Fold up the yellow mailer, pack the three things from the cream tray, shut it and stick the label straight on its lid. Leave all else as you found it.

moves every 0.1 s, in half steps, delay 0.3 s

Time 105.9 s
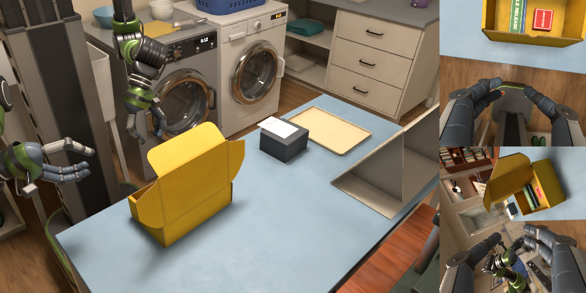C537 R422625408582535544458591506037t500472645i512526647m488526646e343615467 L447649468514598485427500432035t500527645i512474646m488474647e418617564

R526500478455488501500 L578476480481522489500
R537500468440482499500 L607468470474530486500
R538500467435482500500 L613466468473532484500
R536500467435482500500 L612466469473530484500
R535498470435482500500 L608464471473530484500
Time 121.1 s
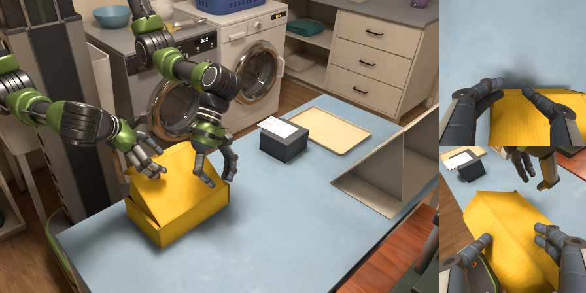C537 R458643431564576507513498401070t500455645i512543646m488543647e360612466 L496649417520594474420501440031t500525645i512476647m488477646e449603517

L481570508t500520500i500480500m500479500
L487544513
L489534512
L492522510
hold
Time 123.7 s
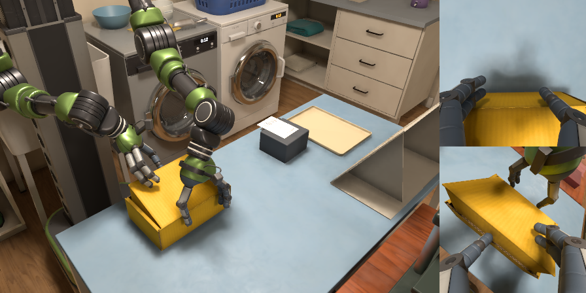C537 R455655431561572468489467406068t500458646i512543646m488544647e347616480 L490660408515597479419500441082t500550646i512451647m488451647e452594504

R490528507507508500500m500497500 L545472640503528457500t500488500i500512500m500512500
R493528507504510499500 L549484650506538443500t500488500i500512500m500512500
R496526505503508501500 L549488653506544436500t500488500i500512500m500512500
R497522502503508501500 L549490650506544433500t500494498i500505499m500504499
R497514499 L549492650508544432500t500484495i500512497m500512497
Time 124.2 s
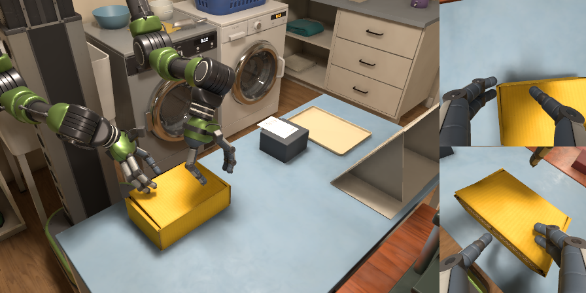C537 R453659432563574477491477403070t500457646i512543646m488544647e347616479 L496646426530592477414516451050t500535646i512468647m488468647e448603516

R496508501m500497500 L549496650507544431500t500497499i500503499m500502499
R497504502m500497500 L547502654507546431500t500490497i500508498m500508498
L545510655507546431500t500504503i500498502m500498502
L543518654507546431500t500497500i500502500m500502500
L541524653507544431500t500505502i500497501m500497501
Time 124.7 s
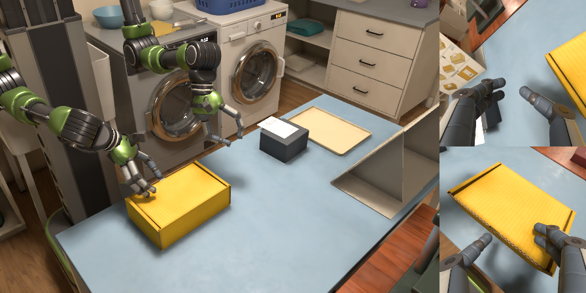C537 R453662432562574474487477403070t500457646i512543646m488543646e346616480 L509643462565566461425564484022t500520643i512480645m488480645e429616548

L540528654507544431500t500503501m500498501
L539530652506542433500
Rm500496501 L540532654504536442500
L543538647503528455500
L548566608503516472500
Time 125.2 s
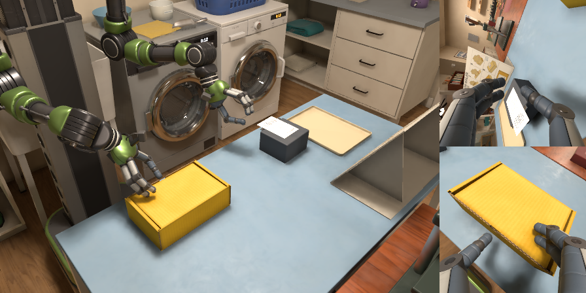C537 R453662432562575474487477403070t500457646i512543646m488543646e346616480 L519647496572531438466594508026t500522645i512479646m488478647e406616564

L547590560
L534576523
L516540506
hold
hold
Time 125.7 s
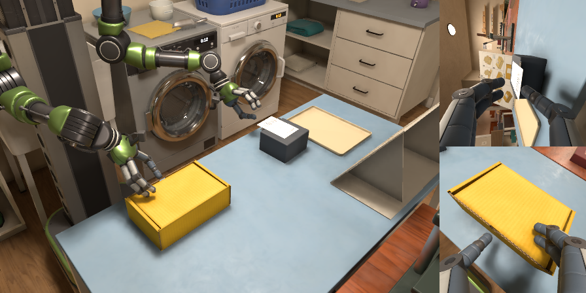C537 R452662432561575474487477404069t500457646i512543646m488543647e346616480 L528660516568517429488599512027t500523645i512479646m488478647e406616558

L498498501
R499500498t500504500i500496500m500494500 L502500499t500496500i500503501m500504500
R499474496507502500500t500505500i500495500m500495500 L516502487t500497499i500501500m500503499
R501450487513504501500i500495500 L528504474t500489496i500508498m500509497
R504444478523508502500t500505500i500495500m500495500 L534504468t500498499i500502499m500502499
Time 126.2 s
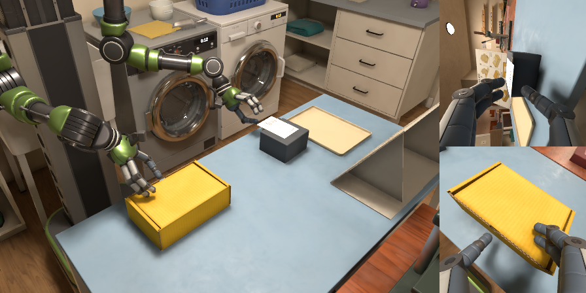C537 R452662432561575474487477404069t500457646i512543646m488543647e346616480 L529663516569517429488598513027t500523645i512479646m488478647e409616558

R504460471534512504500t500505500i500495500m500495500 L529502471t500493498i500506498m500506498
R504474466539516505500t500505500i500495500m500495500 L517500482t500501502i500502501m500501501
R504482463542518506500t500505500i500495500m500495500 Lt500500502
R503484462542518506500t500505500i500495500m500495500 Lt500500502i500501502m500501502
R502486460542518506500t500505500i500495500m500495500 Lt500497501i500503501m500503501
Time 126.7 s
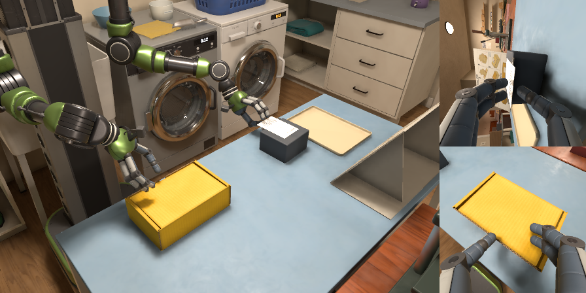C537 R453654427558580485480495402053t500465646i512535646m488535647e351615474 L535664511569518429488598513012t500514643i512485645m488485645e416617558

R503486462542518506500t500506500i500495500m500494500 Lt500496500i500504500m500504500
R505486461540518507500t500506500i500495500m500494500 L498498501t500496500i500505500m500505500
R505486461540518507500t500506500i500495500m500494500 Lt500495500i500505500m500505500
R503486462542518506500t500506500i500495500m500494500 Lt500496500i500505500m500504500
R503486462542518506500t500506500i500495500m500494500 Lt500496500i500505500m500505500
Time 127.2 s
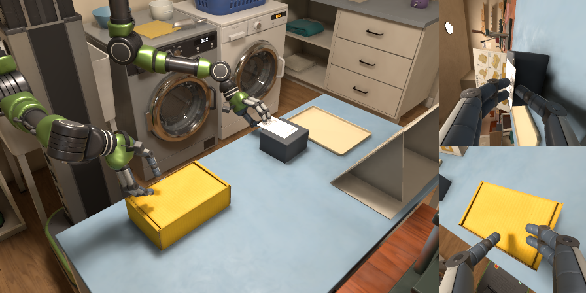C537 R454651420553584502468523408040t500472646i512529647m488528647e358612465 L535664510569518429488598513007t500512645i512488647m488488646e416617558

R503486462542518506500t500506500i500495500m500494500 Li500502500m500503500
R503486462540518507500t500506500i500495500m500494500 Lt500491496i500508497m500507497
R503486462542518506500t500506500i500495500m500494500 Lt500482490i500514492m500513493
R505486461542518506500t500506500i500495500m500494500 Lt500477485i500519489m500518490
R504486463539516505500t500506500i500495500m500494500 Lt500479487m500517491
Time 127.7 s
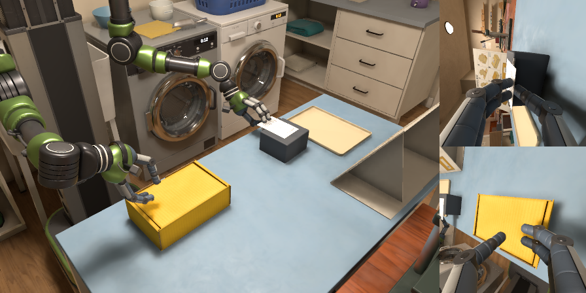C537 R456648411551583525453551428021t500482646i512521646m488519647e365605451 L535664510569518430488598513000t500508645i512493647m488493647e416617558

R501490476527512504500t500506500i500495500m500494500 Lt500479487i500519490m500518491
Rt500506500i500495500m500494500
Rt500506500i500495500m500494500
Ri500495500m500494500
Ri500495500
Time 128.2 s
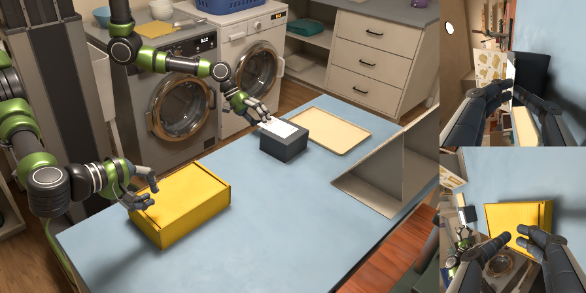C537 R457646404551576540444564448006t500490646i512514647m488511647e368599442 L536664510569517430488598513000t500506644i512494646m488494646e416617558

Ri500495500
Ri500495500m500498499 L493494507
Rt500503498i500499499m500497498 L489488512
R498498501t500507496i500496498m500494497 L484476516
Rt500513493i500492496m500489495 L480464521
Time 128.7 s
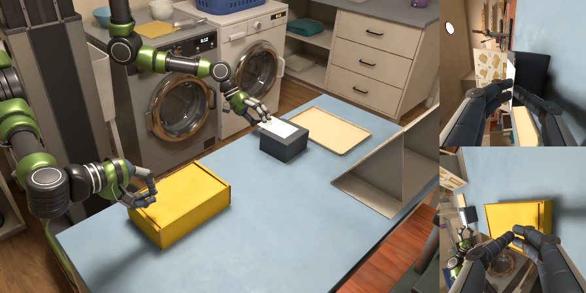C537 R457646404551576540444565448000t500494646i512507647m488505647e368599442 L536663510569517429488599512000t500506644i512494646m488494646e416617558

Rt500513493i500491496m500489495 L483450518t500481490i500520490m500519490
R498498501t500506498i500497499m500494498 L483444514
Rt500501500i500501500m500498499 L477424506
Rt500499500m500499499 L467410493
Ri500501500m500499499 L447424461
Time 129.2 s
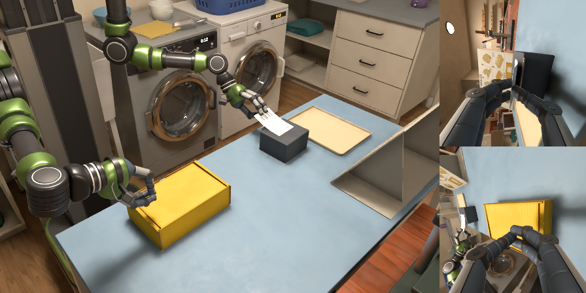C537 R457646404551576540444564448000t500498644i512505645m488503646e368599442 L532655514569518430488598513000t500505643i512494646m488493646e411616558

Rt500501499m500498499 L430454427499502498500
Ri500499500 L417480404
Ri500499500 L415490398
L414494396
L416496395
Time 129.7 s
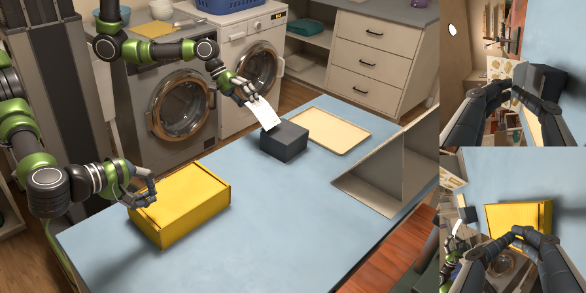C537 R457646404551576540444564448000t500496644i512506646m488504646e369599442 L520642503569518429488598513000t500505643i512494646m488493646e401615563

L416496395500504500500
L414494396
L414494396
L414494396
L414496396
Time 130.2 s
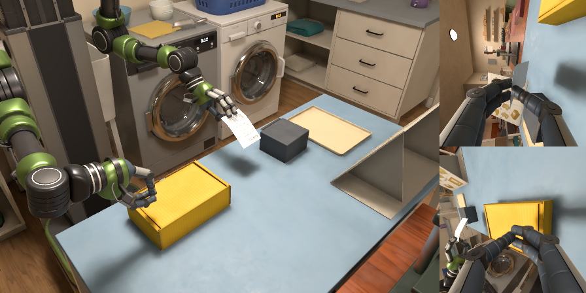C537 R457646404551576540444564448000t500496644i512506646m488504646e369599442 L504641481568518429488598513000t500505643i512494646m488493646e400613573

L416494395497502499500t500482490i500520489m500520489
L416496395
L414494396
L412496397
L409500400501504502500
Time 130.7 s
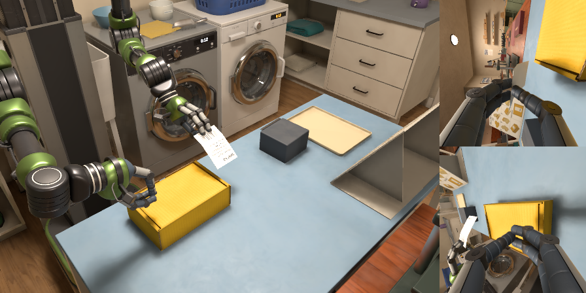C537 R457646404551576540444564448000t500496644i512506646m488504646e369599442 L485640457568517428489599513000t500505643i512494646m488494646e413615575

L407506403
Rt500502500 L409510414
L435508442
hold
Rt500502499m500497499 L489500495
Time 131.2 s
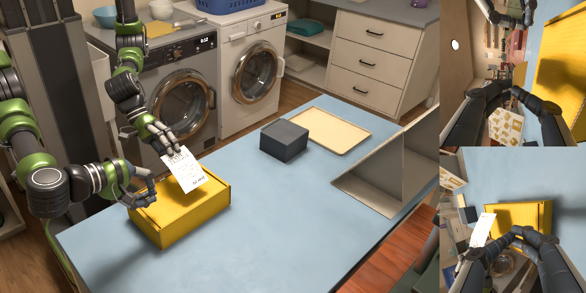C537 R457646404551576540444564448000t500496644i512506646m488504646e369599442 L465641434567517428488598513000t500505643i512494646m488494646e421617560

L499498503
hold
Rt500501499m500498499
hold
R507502507 L502508499
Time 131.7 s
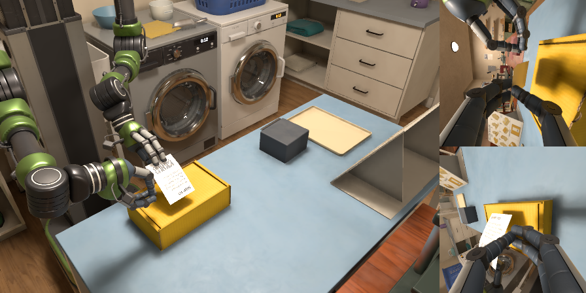C537 R457646404551576540444564448000t500496645i512506646m488504646e368599442 L459642429566518427488598513000t500505643i512494646m488494646e421617553

R519508518 L508524494
R530512528 L510536493
R535514532 L508542497501500502500
R535514532 L501538502506500506500
R537516533 L494532506512500511500
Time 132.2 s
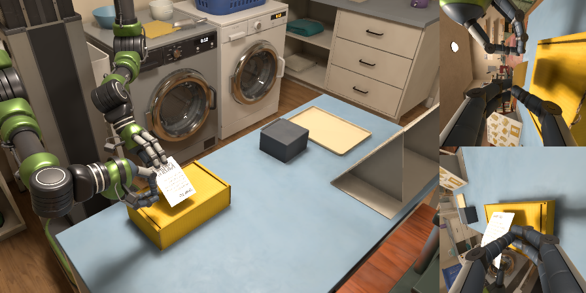C537 R459647405551576540444565448000t500496644i512506646m488504646e369599442 L460644428566518427488598513000t500505643i512494646m488494646e421617553

R533518531 L491528511517500515500
R530524531 L489528512518500517500t500483491i500521488
R528530527500502500500 L491526511518500517500
R527534526 L494526509519500518500
R519532518 L496518508517500515500
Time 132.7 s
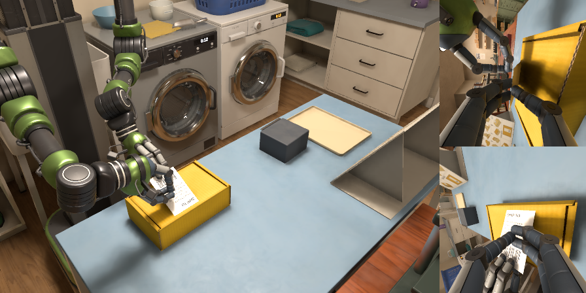C537 R467651412551576540444564448000t500496644i512506646m488504646e373599444 L460653428565528429482596521000t500505643i512494646m488494646e421617551

R511526512 L498510504
R502524506
R498520504
R498520501 Lm500521488
R498520501
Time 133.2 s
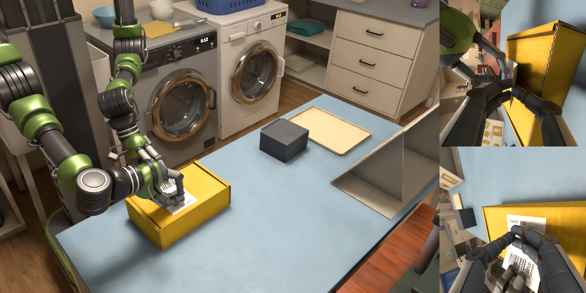C537 R472659416551576539443565449000t500496644i512506646m488504646e377596444 L458658430561542433472591532000t500505644i512494646m488494646e422617548

R498520504
hold
hold
Rt500503499i500504501
Rm500503501
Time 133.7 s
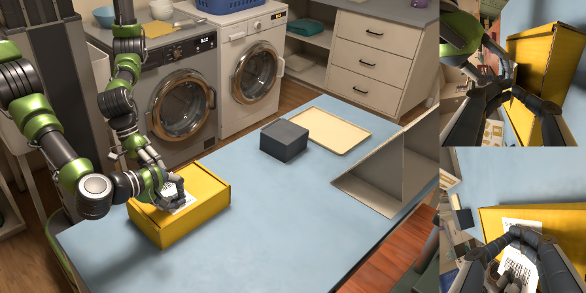C537 R472661416552576539444564448000t500494645i512501645m488500645e379594442 L458658430561542433472591532000t500505644i512494646m488494646e422616548

hold
Lt500491496i500511495m500511495
Rt500503499 Lt500500501i500501500m500501500
Lt500502500i500499500m500499500
Rm500504501 Lt500503500i500497500m500497500
Rt500502499 Lt500503499i500496499m500496499
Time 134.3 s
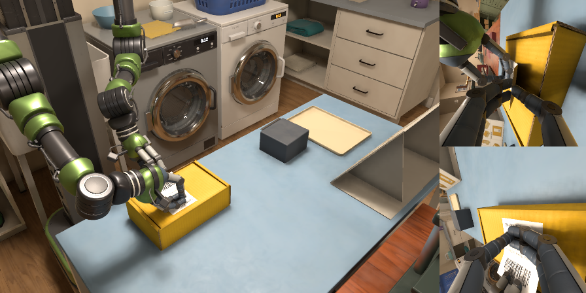C537 R472661416551577539443564448000t500494645i512501644m488500645e379594442 L458658430561542433472591532000t500505644i512494646m488494646e422616548

Ri500505502 Lt500506500i500494500m500494500
Lt500507501
Lt500508501i500496500
Lt500507501i500498500m500498500
Lt500506501
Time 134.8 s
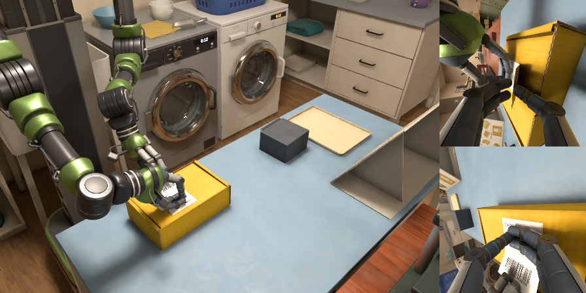C537 R472661416551577539443564448000t500493645i512501644m488500645e379594442 L458658430561542433472591531006t500511644i512489646m488488646e422616548

Rm500505501
Lt500505502
Lt500505502
Rt500502498 L499500503
Lt500505502
Rt500501499 L500498500
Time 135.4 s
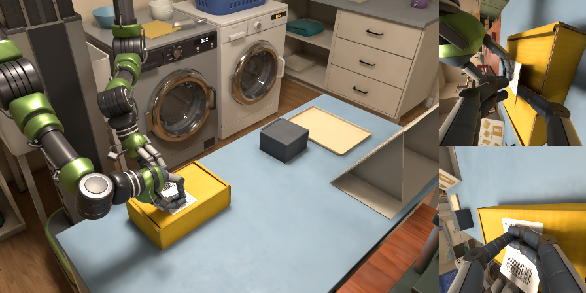C537 R472661416551577538444564448000t500493645i512501644m488500644e379594442 L458657430561542433472591531012t500515644i512486646m488486646e422616547

L500496500
hold
Rm500506502 L499496503t500502501
L494496509t500500501
L490498514t500499500
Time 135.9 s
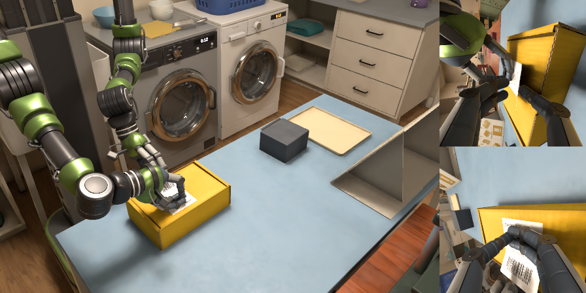C537 R472661416551577538443564448000t500493644i512501644m488500644e379594442 L458657430561542433472591532015t500518646i512486646m488486646e422617548

L485500517t500497499
Ri500506502 L478500524t500495498
L468498535t500494497
Ri500507502 L468498538t500493497
Rt500501499m500507502 Lt500492496
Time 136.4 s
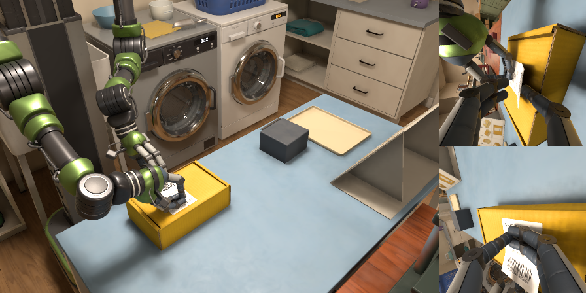C537 R472661416551577539443564448000t500492644i512500644m488500644e379594442 L457656431561542433472591531019t500522648i512486646m488486646e422617549

Lt500492496
hold
Lt500500501
Lt500502501
Lt500502501
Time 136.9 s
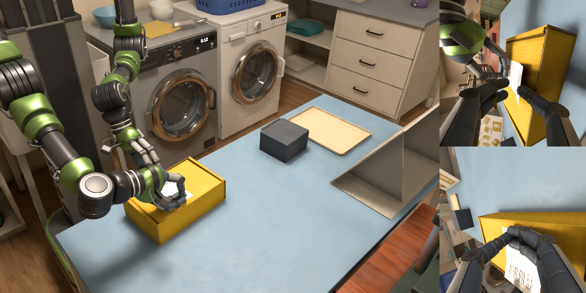C537 R472661416551577539443564448000t500492644i512500644m488499644e379594442 L453656436561542433472591531012t500515645i512486646m488486646e421617554

hold
L499502498
Rm500508503
hold
hold
R496508522500494500500 L496486529t500505500i500495500m500495500
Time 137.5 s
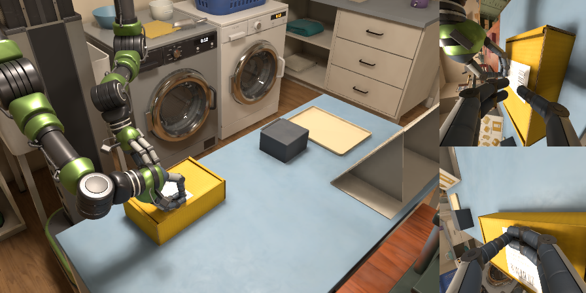C537 R472661416551577539443564448000t500492644i512500643m488499643e379594442 L452656436561542433472591531012t500515645i512486646m488486646e421617554

R493504540500492500500 L497472560t500513500i500486500m500487500
R492504556503492501500t500501500 L512466583t500518500i500482500m500482500
R488506561m500506502 L532468592
R477508559 L549472595t500508500
R464508555 L552474593
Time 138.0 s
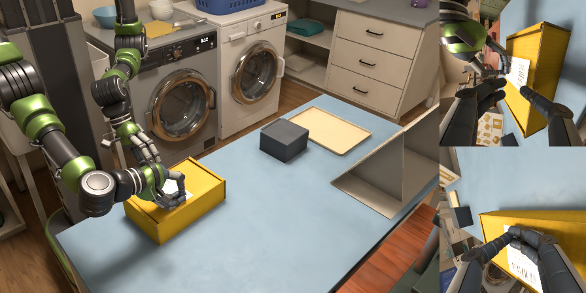C537 R471661420550577540445564446000t500493644i512502644m488502644e377597446 L452653444561543433472590532034t500526645i512475646m488475646e421617562

R454510554i500503501 L554474592
R449508550 L553474590
R446508531t500501500i500503501m500504501 L553476590
R446508505 L549476585
R448508479i500502501 L534484559
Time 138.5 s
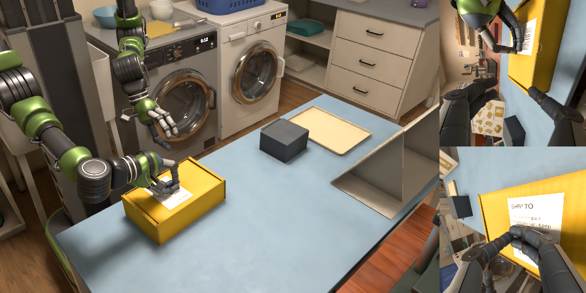C537 R466661430549577541445564446000t500493644i512503644m488503644e370605454 L463647463561543433471590532050t500534645i512467646m488467646e418615577

R457506464m500504502 L516492528
R482506455
R511504452m500504502
R533504449m500504502
R543504452
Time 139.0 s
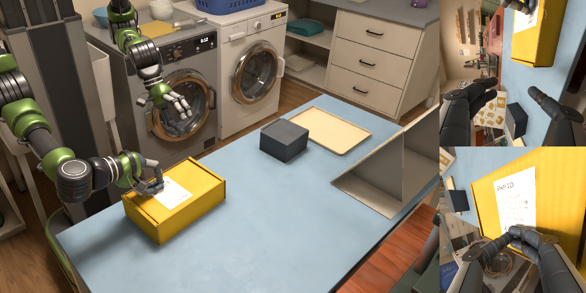C537 R456661429550576541446564446000t500493644i512502644m488502644e362609459 L471644476561542433472591531050t500534645i512467646m488467646e409611587

R546504453
R543500457
R527482468t500499500i500505502m500506502
R507462481t500494501i500508502m500510502
R483448492t500489501i500509501m500513501
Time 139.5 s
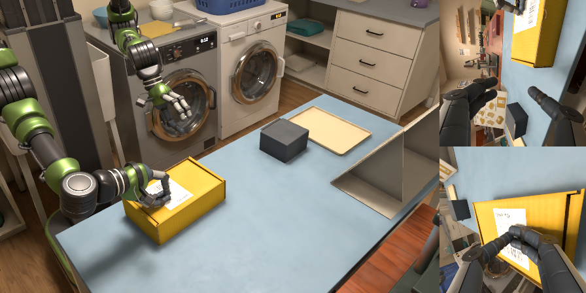C537 R463661418549576542445564446000t500493644i512502644m488502644e371601447 L471644476561542433472591531050t500534645i512467646m488467646e409611587

R465446497t500492501i500507501m500509501
R451456499t500492501i500508501m500508501
R446464498t500495500i500507500m500506500
R443472497t500495500i500506500m500505500 L498500501
R443474497t500496500i500505500m500504500
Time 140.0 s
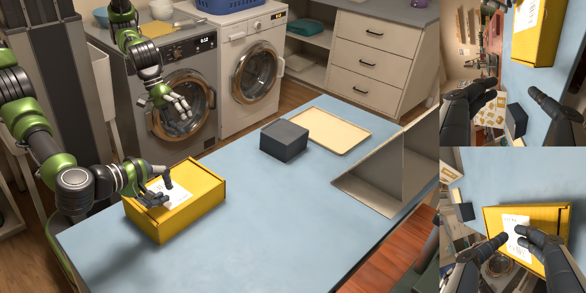C537 R462653414549577541445564446013t500484645i512512646m488515647e372600445 L471644476561542433472591531050t500534645i512467646m488467646e409611588

R443474497t500496500i500505500m500504500
R441472498t500496500i500506500m500505500
R441472498t500496500i500505500m500505500
R441472498t500497500i500505500
R443472497t500496500i500505500m500504500
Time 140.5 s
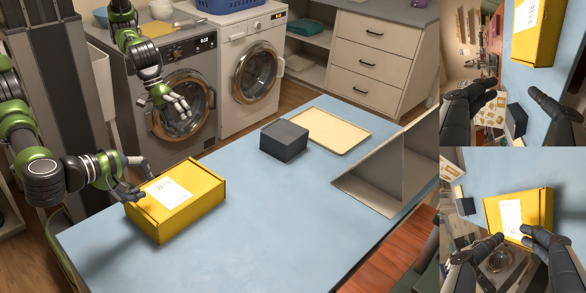C537 R450646413550577541445564446027t500477645i512520646m488522647e363605450 L471644476561542433472591532050t500534645i512467646m488467646e409611588

R446474498
R463482498
hold
hold
hold
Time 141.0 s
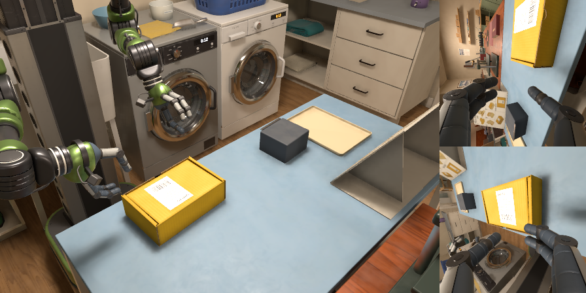C537 R436640412550576541445564446039t500471645i512528646m488528647e355609454 L471644476561542433472591532050t500534645i512467646m488467646e409611588

hold
hold
L499498503
L498498504
hold
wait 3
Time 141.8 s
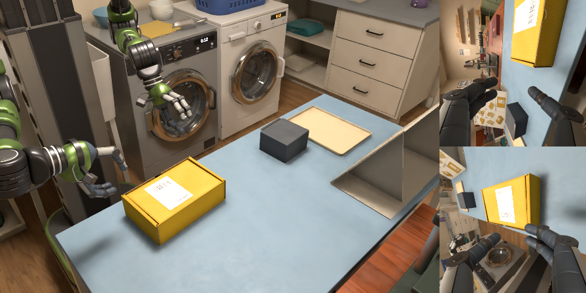C537 R436640412549576541445564446040t500471645i512528646m488528647e355609454 L471644476561542433472591532050t500534645i512467646m488467646e409611588

hold
hold
hold
hold
hold
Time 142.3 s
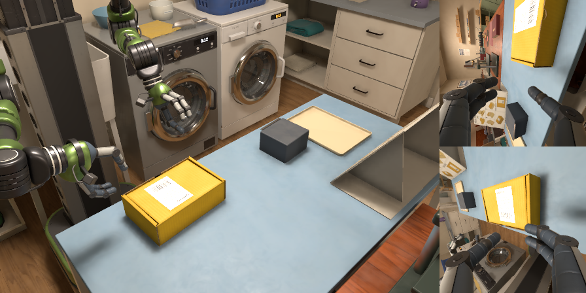C537 R436640412549576541445564446040t500471645i512528646m488528647e355609454 L471644476561542433472591532050t500534645i512467646m488467646e409611588

hold
hold
hold
hold
hold
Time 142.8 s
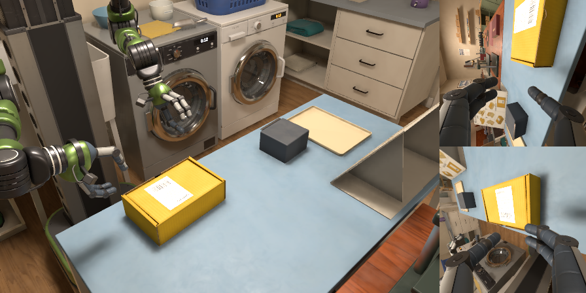C537 R436640412549576541445564446040t500471645i512528646m488528647e355609454 L470644476561542433472591532050t500534645i512467646m488467646e409611588

done
